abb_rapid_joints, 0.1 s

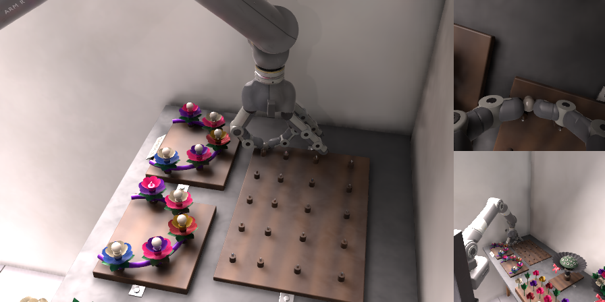R joints 9 58 6 74 -22 56 14, 726 -66 821, 0 0 -100, 86 -51 0, 10, tips 0 -18 158, 30 122 159, 0 15 160, -30 123 159. Torso joints 775. Base. Camera 125 -850 1565, 43 67 -61, 84 -54 0
MoveAbsJ [9.3,58.5,6.1,73.5,-22.0,56.5,14.3], vmax, fine, tool0;
g_MoveTo 9.7;
Set_thumb [0.0,-18.3,157.5];
Set_index [30.3,121.8,159.2];
Set_middle [0.0,14.7,159.8];
Set_ring [-30.3,122.5,159.0];
Set_torso [775.5];
Set_base [0.0,0.0,0.0];

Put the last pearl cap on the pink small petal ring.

MoveAbsJ [9.2,57.7,6.1,74.0,-22.0,56.9,14.1], vmax, fine, tool0;
g_MoveTo 0.0;
Set_thumb [0.0,-14.3,155.5];
Set_index [30.3,113.8,165.2];
Set_middle [0.0,10.4,157.5];
Set_ring [-30.3,114.5,164.9];
